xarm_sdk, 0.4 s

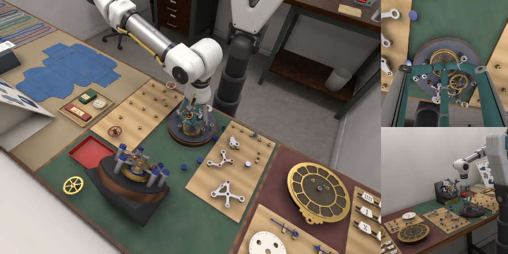R 377 -20 935, -1 -3 -100, -33 -94 3, 2, tips 0 -7 199, 6 4 199, -6 3 200. Camera 827 175 1547, -56 -25 -79, -50 86 8
arm.set_servo_cartesian([376.9, -19.8, 934.7, 178.2, 0.2, -19.0])
arm.set_gripper_position(9)
arm.move_thumb(0.0, -7.5, 199.2)
arm.move_index(6.0, 4.0, 199.2)
arm.move_middle(-6.3, 3.4, 199.7)

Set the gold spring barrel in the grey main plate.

arm.set_servo_cartesian([376.1, -19.6, 930.2, 178.2, 0.2, -19.1])
arm.set_gripper_position(7)
arm.move_thumb(0.0, 1.8, 196.1)
arm.move_index(-8.0, -3.8, 192.9)
arm.move_middle(8.4, -5.2, 193.0)
